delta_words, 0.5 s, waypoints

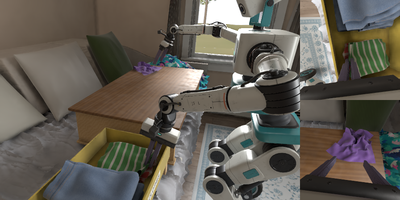R 68 342 1573, -38 91 18, 43 0 91, 110. L 6 519 633, -25 96 8, -92 -26 30, 8. Base. Camera 1184, 1 39 92, 100 -2 0

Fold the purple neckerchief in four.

R right 0 L left 8 up 5 away 3 tipaway 0 open 26 B500500500
